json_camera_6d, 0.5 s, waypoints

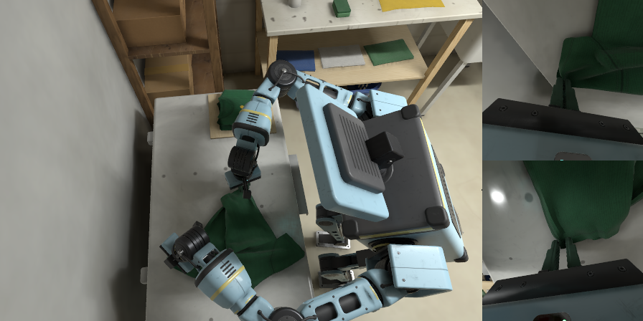R 9 95 1171, 3 47 88, -92 35 -15, 14. L -221 314 1031, -45 46 77, 69 72 -3, 2. Base. Camera 1940, -3 -48 -88
{"right": {"position": [0.009, 0.095, 1.171], "rotation": [0.383, 0.807, -0.449, -0.923, 0.352, -0.154], "gripper": 0.014}, "left": {"position": [-0.221, 0.314, 1.031], "rotation": [0.569, -0.516, 0.640, 0.690, 0.723, -0.030], "gripper": 0.002}, "base": [0.000, 0.000, 0.000]}

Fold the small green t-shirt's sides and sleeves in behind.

{"right": {"position": [0.009, 0.095, 1.173], "rotation": [0.383, 0.807, -0.450, -0.923, 0.355, -0.148], "gripper": 0.006}, "left": {"position": [-0.221, 0.314, 1.031], "rotation": [0.568, -0.517, 0.640, 0.690, 0.723, -0.029], "gripper": 0.002}, "base": [0.000, 0.000, 0.000]}
